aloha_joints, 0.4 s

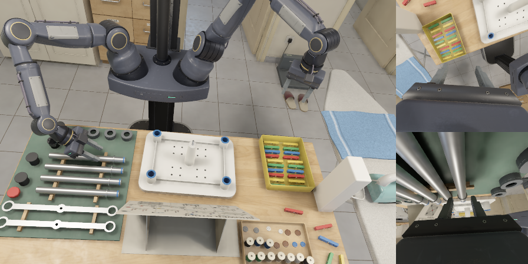R joints 49 58 36 92 -9 48 72, 470 -214 72, 0 71 -71, -100 0 0, 43. L joints 11 7 -24 79 -13 83 -61, 358 500 382, 0 0 -100, -44 -90 0, 66. Torso joints 582. Base. Camera 1086 65 1061, -61 10 -79, 0 99 13
[0.197, 0.124, -0.422, 1.383, -0.232, 1.443, -1.062, 0.60, 0.857, 1.005, 0.621, 1.597, -0.164, 0.845, 1.256, 0.39, 0.582, 0.000, 0.000, 0.000]

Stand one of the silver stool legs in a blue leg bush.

[0.198, 0.124, -0.422, 1.383, -0.232, 1.443, -1.062, 0.60, 0.855, 1.046, 0.602, 1.579, -0.173, 0.827, 1.236, 0.39, 0.582, 0.000, 0.000, 0.000]
